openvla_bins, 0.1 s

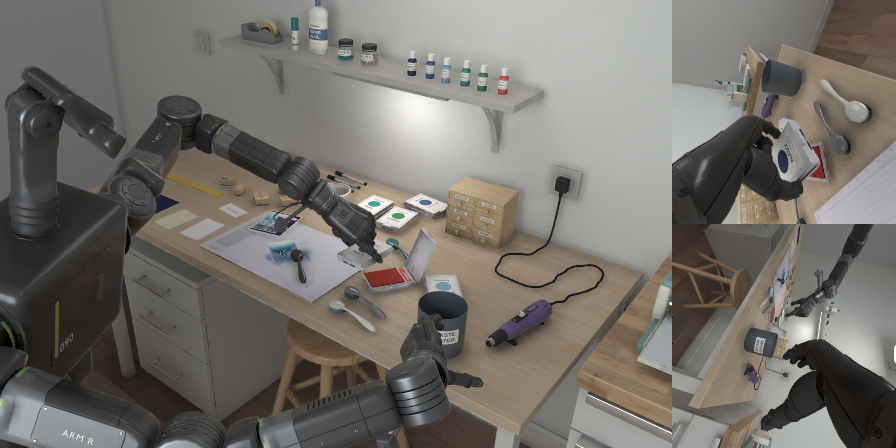R 184 217 1064, 73 19 66, -53 -46 71, 92, tips 15 -6 125, 21 100 126, 4 101 125, -13 101 122, -28 100 104. L 63 60 1481, 39 56 73, -70 -34 63, 46, tips 15 -6 125, 16 -90 126, 6 -45 62, -10 -43 56, -22 -42 51. Camera 864, 0 -88 -48

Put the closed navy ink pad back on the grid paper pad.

128 128 128 128 128 128 245 128 128 128 128 128 128 128 128 128 128 128 128 128 128 128 121 126 145 128 126 128 81 128 128 128 128 128 128 128 128 128 128 128 128 128 128 128
